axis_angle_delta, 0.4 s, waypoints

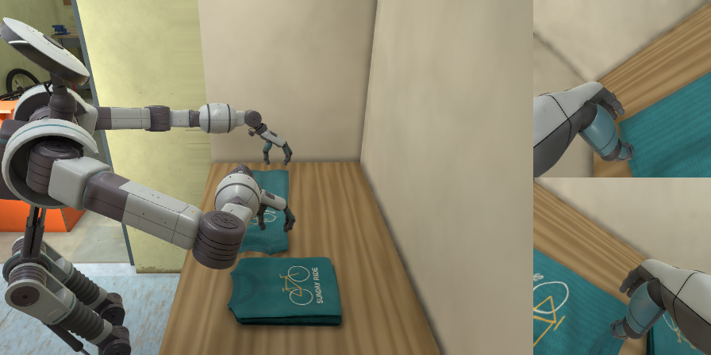R 718 -169 84, 2 -1 -100, 90 -44 2, 67, tips 21 14 153, 30 102 155, 6 102 155. L 972 329 79, 1 -1 -100, -89 45 -1, 68, tips 21 -14 153, 30 -102 155, 6 -102 155. Base. Camera 163 -1316 994, 36 80 -48, 91 -42 -1

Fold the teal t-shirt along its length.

right position: 1.7 -0.7 -1.8; rotation: 0.38 0.85 -0.37 2.4; gripper: 7.2; thumb: 0.0 -0.3 0.0; index: 0.0 0.2 0.0; middle: 0.0 0.2 0.0
left position: 1.8 -0.9 -1.7; rotation: 0.64 0.77 -0.01 1.9; gripper: 7.3; thumb: 0.0 0.2 0.0; index: 0.0 -0.2 0.0; middle: 0.0 -0.2 0.0
base: 0.0 0.0 0.0
